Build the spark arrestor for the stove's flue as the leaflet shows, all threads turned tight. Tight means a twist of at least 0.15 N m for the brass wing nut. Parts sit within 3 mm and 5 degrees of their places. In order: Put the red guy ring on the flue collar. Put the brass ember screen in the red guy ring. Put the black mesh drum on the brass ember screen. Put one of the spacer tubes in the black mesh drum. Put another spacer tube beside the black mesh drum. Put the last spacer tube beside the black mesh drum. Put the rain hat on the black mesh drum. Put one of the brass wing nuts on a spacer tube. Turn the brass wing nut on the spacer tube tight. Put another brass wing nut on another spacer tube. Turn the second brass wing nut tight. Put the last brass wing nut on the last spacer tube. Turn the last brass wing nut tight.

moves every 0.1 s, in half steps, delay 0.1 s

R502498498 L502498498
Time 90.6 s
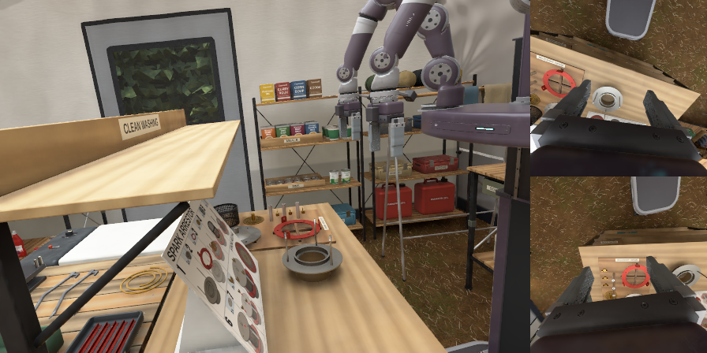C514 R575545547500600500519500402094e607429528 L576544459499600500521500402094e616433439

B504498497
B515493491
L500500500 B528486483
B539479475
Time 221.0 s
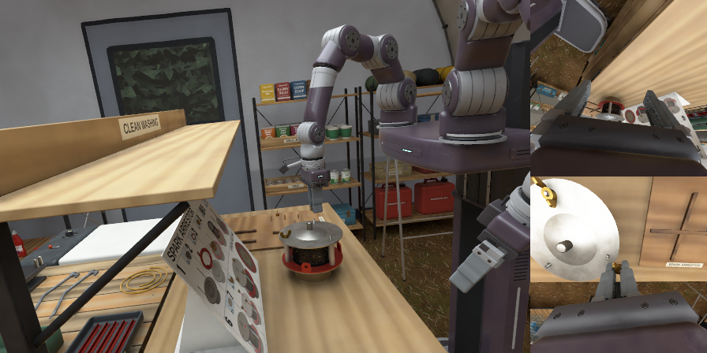C514 R530587473500600501471500596013e558469491 L580580368474588540417500445094e602468376

hold
hold
hold
hold
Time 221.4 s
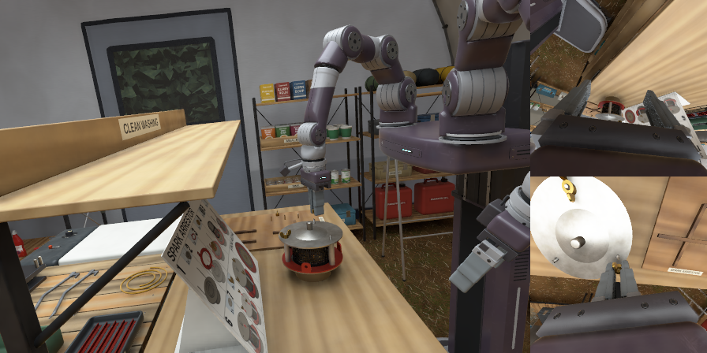C514 R530587471500600500467500594013e558469490 L580580368474588540417500445094e602468376

R498500501
R494502500
R492504500
R492506500
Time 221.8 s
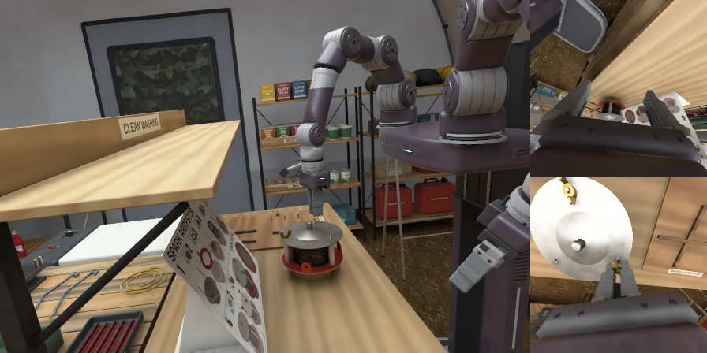C514 R529588471500600500467500594013e558470490 L580580368474588540417500445094e603468376

R492506500
R492504500
R496504501
R503506503
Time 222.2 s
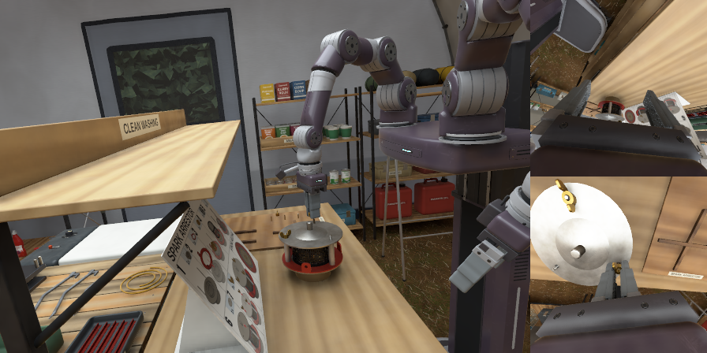C514 R527589470500600500467500594013e557472490 L579580368474588540417500445094e603468376

R507508502
R507508502
R503508503
R501510502
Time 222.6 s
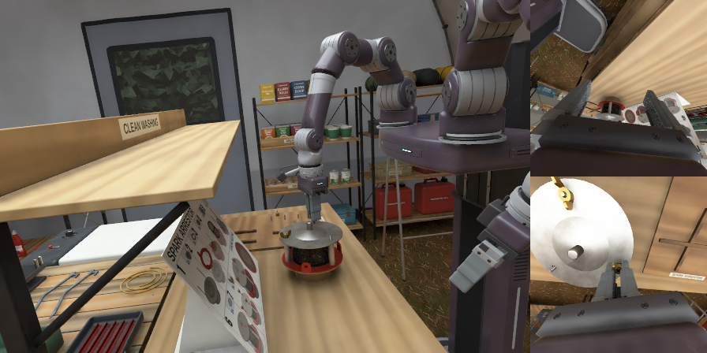C514 R527591470500600500467500594013e556473489 L580580368474588540417500445094e603468376

R501510502
R501506502
R501502502
hold
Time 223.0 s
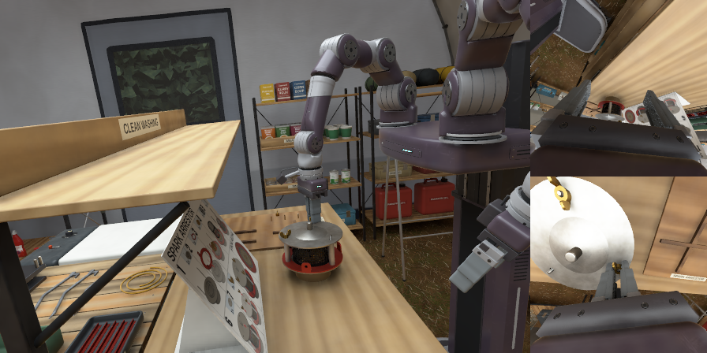C514 R527593470500600500467500594013e555474489 L580580368474588540417500445094e602468376

hold
R501502502500548500500
R501502502500598500500
R501502502500618500500
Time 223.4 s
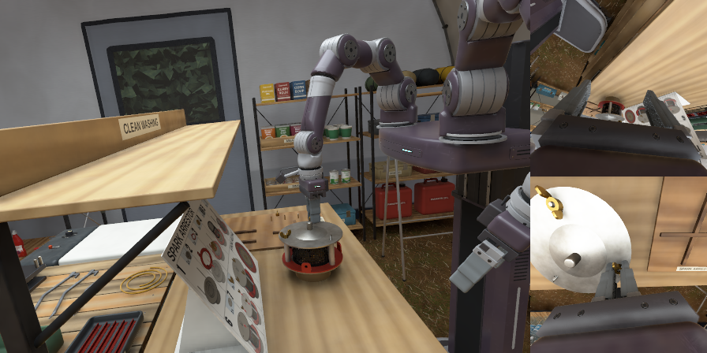C514 R527593470501600500501500600013e555475489 L580580368474588540417500445094e602468376

R501502502500620500500
R501502502500620500500
R501502504500620500500
R501502504500620500500
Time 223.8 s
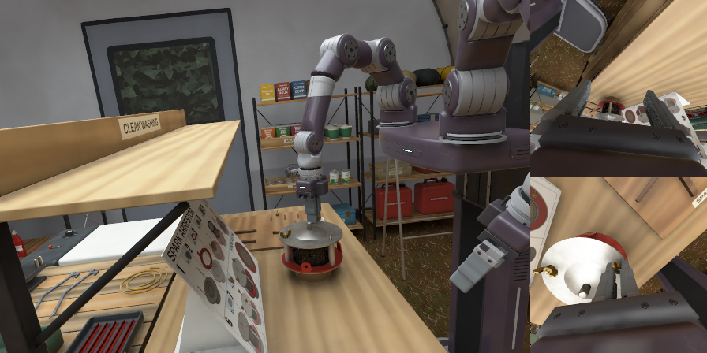C514 R527593470500600500579500562013e555474489 L580580368474588540417500445094e603468376

R501502504500622500500
R501502504500620500500
R501502504500622500500
R503502503500622500500
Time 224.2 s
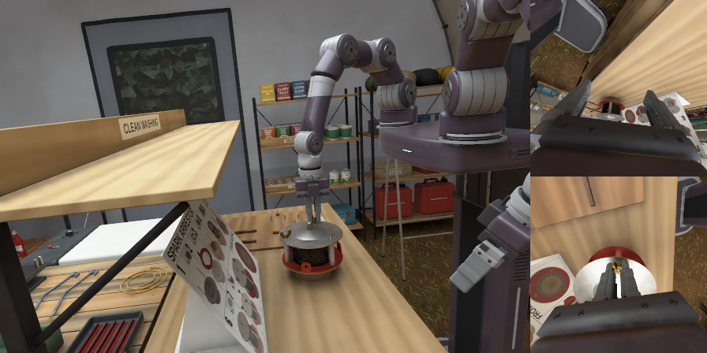C514 R527593470500600500597500476013e555474489 L580580368474588540417500445094e603468376

R503502503500620500500
R503502503500620500500
R503502503500620500500
R503502503500622500500
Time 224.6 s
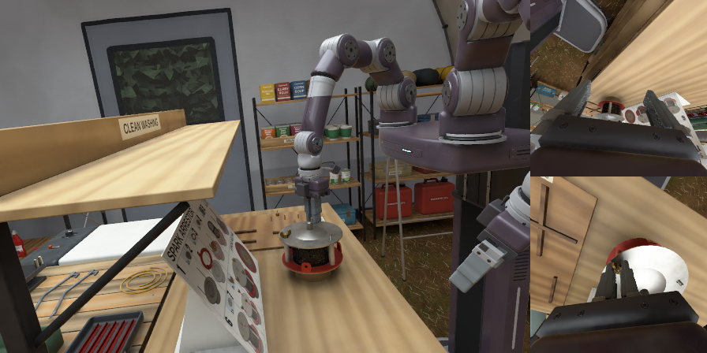C514 R527593470500600500542500409013e555475489 L579580368474588540417500445094e602468376

R503502503498622501500
R503504503498620501500
R503504503500620500500
R503504503500620500500
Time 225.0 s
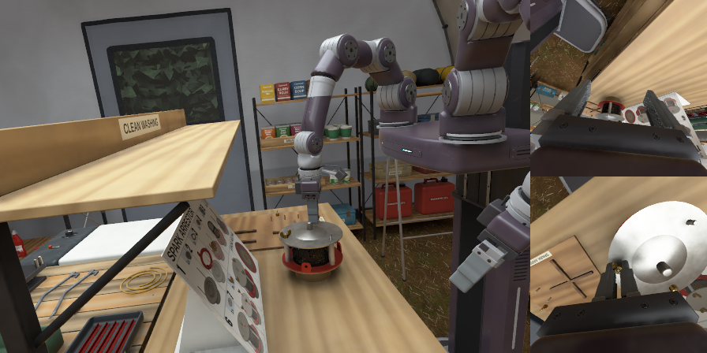C514 R527593470500600500455500410013e555475489 L580580368474588540417500445094e602468376

R502504501500620500500
R502504501500622500500
R502504501498622501500
R502504501498622501500
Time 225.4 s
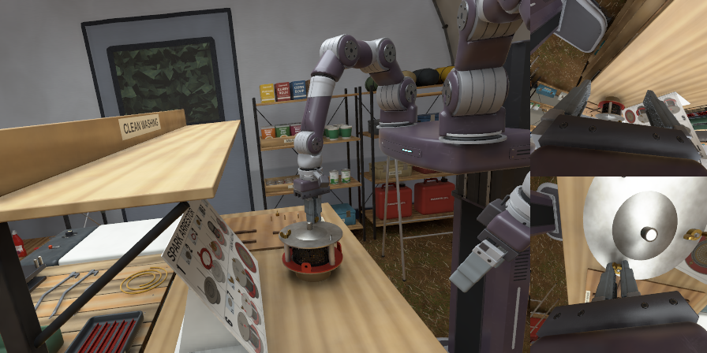C514 R527593471500600500402500479013e555475489 L580580368474588540417500445094e602468376

R502504501498622501500
R502504501498620501500
R502504501498612501500
R502504501500572500500
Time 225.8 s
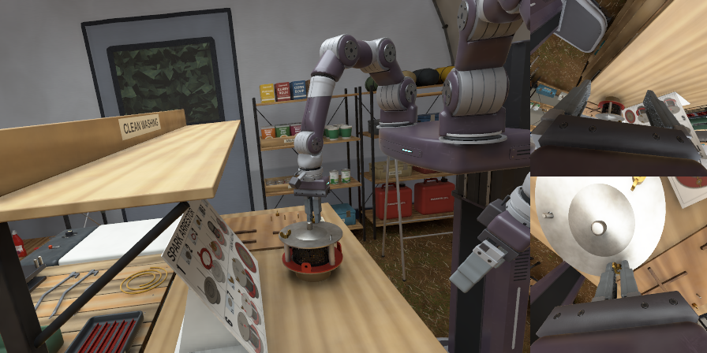C514 R527593471500600500421500562013e555475489 L580580368474588540417500445094e603468376

R502504501500526500529
R502504501500500500500
R501502502500484500500
R500498500498444501500
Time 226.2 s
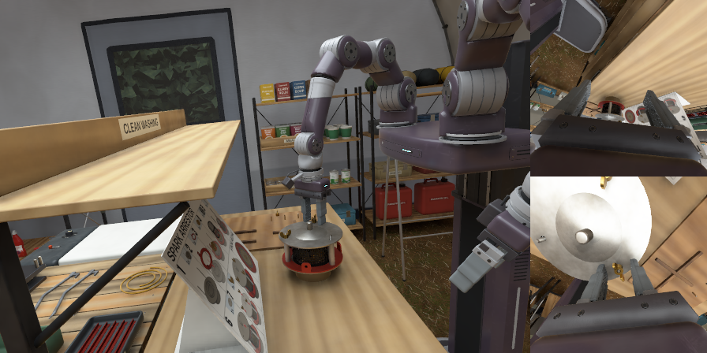C514 R527594471501600501425500566042e555475489 L579580368474588540417500445094e603468376

R501496502498404501500
R503496503500386500500
R502498501500382500500
R502498501500382500500
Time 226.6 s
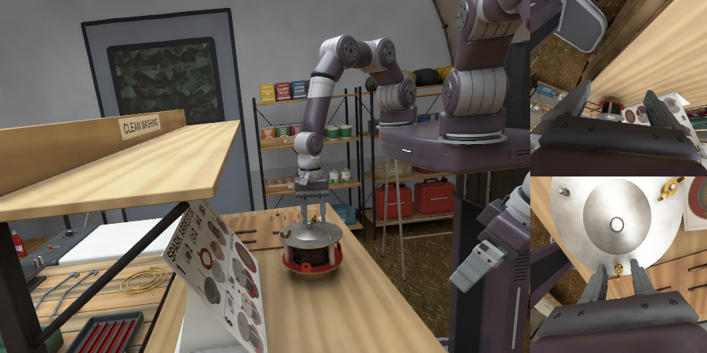C514 R527593470500600500400500493042e555475489 L580580368474588540417500445094e603468376

R501498502500382500500
R501498502500380500500
R501498502500380500500
R502498501500382500500
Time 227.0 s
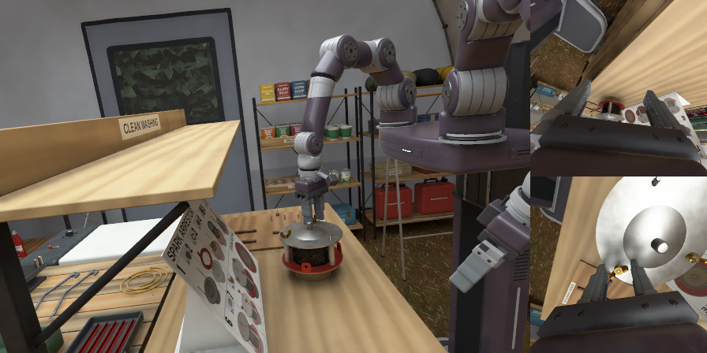C514 R527593470500600500443500418042e555475489 L579580368474588540417500445094e602468376

R502498501500382500500
R503498503500382500500
R501498504500382500500
R501498502500380500500
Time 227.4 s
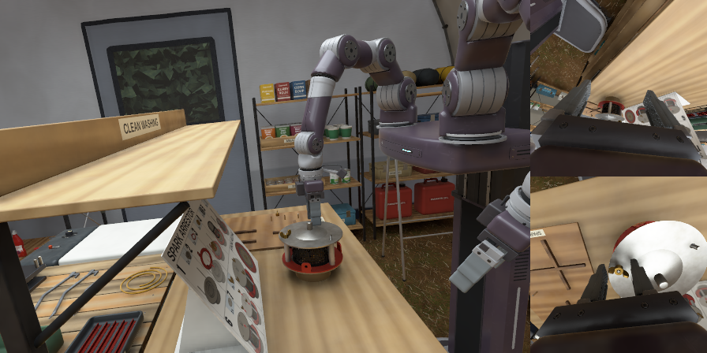C514 R527593471500600500528500404042e555475489 L580580368474588540417500445094e602468376

R501498502500380500500
R502498501500382500500
R502498501500382500500
R502498501500382500500
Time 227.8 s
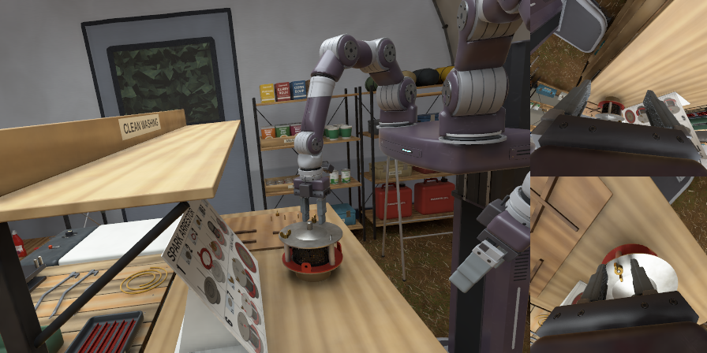C514 R527593470500600500593500462042e555475489 L579580368474588540417500445094e602468376

R501498502500382500500
R501498502500382500500
R502500501501380502500
R503500503501380502500
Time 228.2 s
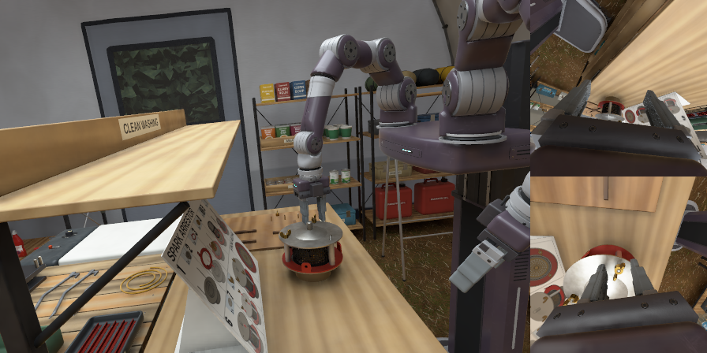C514 R527593470500600500588500548042e556475489 L579580368474588540417500445094e602468376

R503498503500382500500
R501496502500382500500
R501498502500380500500
R502498501500382500500
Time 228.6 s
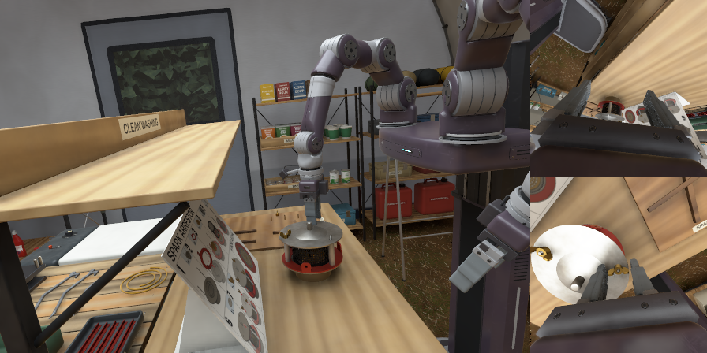C514 R527593470500600500517500599042e555475489 L580580368474588540417500445094e602468376

R502498501500390500500
R502498501500432500500
R501498502498476501500
hold
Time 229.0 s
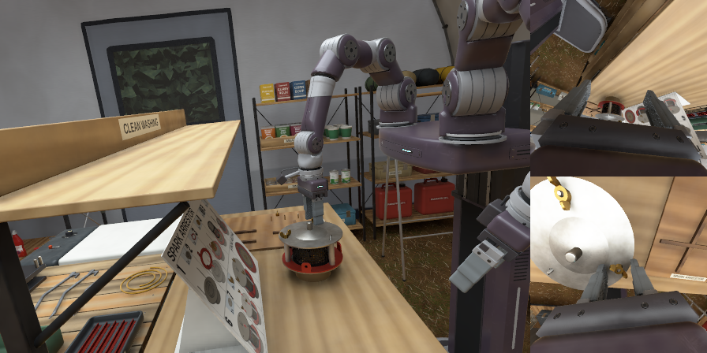C514 R527593470500600500465500594042e556475489 L580580368474588540417500445094e602468376

R503498503500500500500
hold
hold
R501500502500500500460
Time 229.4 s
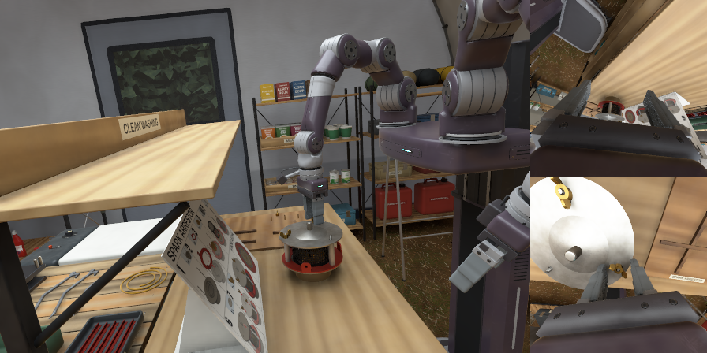C514 R527593471500600500465500594042e556474489 L580580368474588540417500445094e602468376

R501500502500500500460
R501498502500500500472
hold
R502498501500508500500
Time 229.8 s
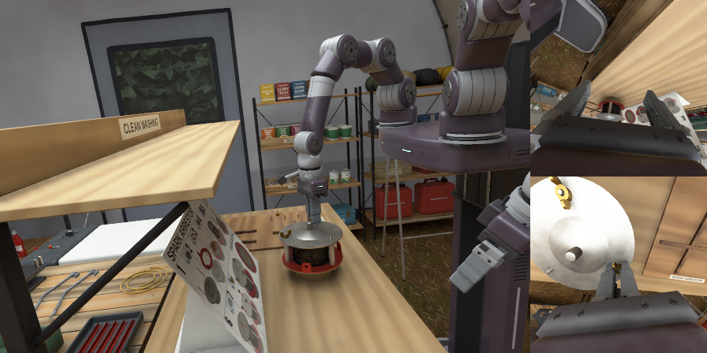C514 R527593470500600500465500594013e555475489 L580580368474588540417500445094e603468376

R502498501498550501500
R502498501498596501500
R502498501500616500500
R502498501500618500500
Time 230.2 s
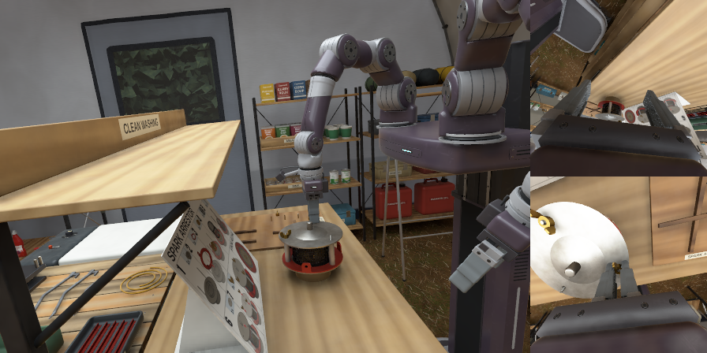C514 R527593470500600500523500597013e556475489 L579580368474588540417500445094e603468376

R502498501500620500500
R501498502500620500500
R501498504500618500500
R503498503500618500500
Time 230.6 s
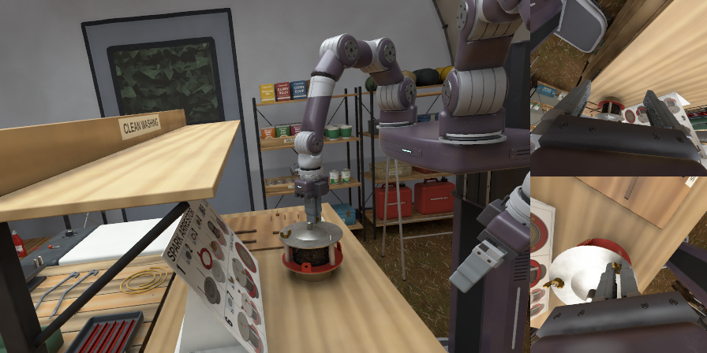C514 R527593470500600500585500552013e556475489 L580580368474588540417500445094e603468376

R503498503500620500500
R503498503500620500500
R503498503498620501500
R503498503498620501500
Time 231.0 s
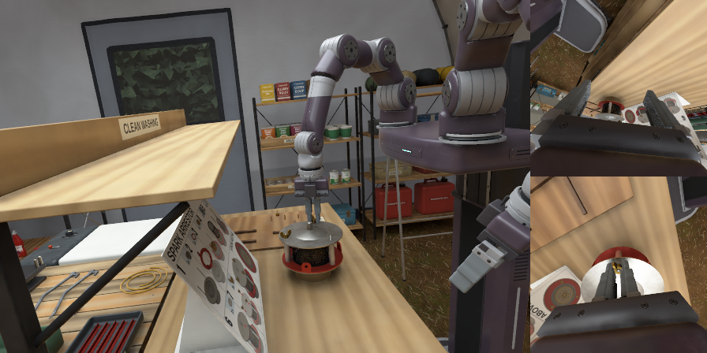C514 R527593470500600500594500466013e556475489 L579580368474588540417500445094e603468376

R502498501500620500500
R501498502500618500500
R501498502498618501500
R501498502498620501500
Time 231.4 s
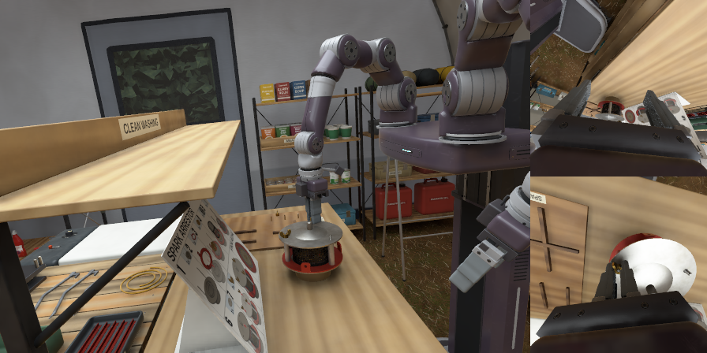C514 R527593470500600501532500405013e556475489 L580580368474588540417500445094e603468376

R501498502498620501500
R501498502498620501500
R501500502498620501500
R501500502498620501500
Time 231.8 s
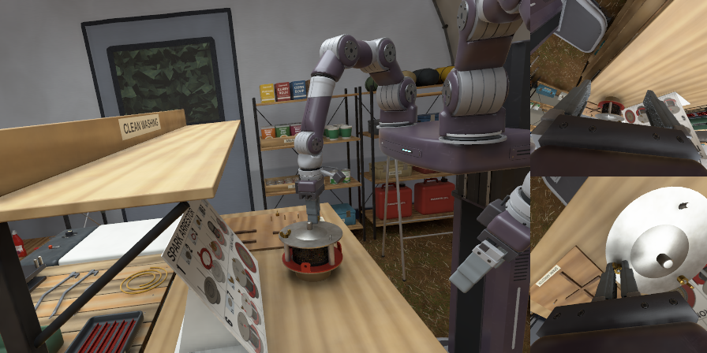C514 R527593471500600501446501416013e556475489 L580580368474588540417500445094e602468376

R501500502498620501500
R500500500498620501500
R500500500500620500500
R500500500501620502500
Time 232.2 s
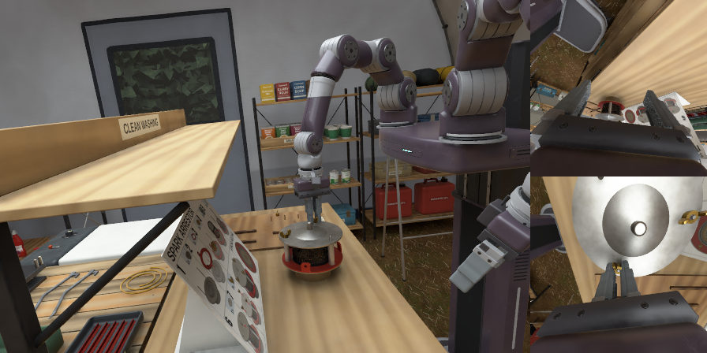C514 R527593471501600500400501502013e555475489 L580580368474588540417500445094e602468376

R500500500501620502500
R500500500498610501500
R500500500498570501500
R500500500501524502529
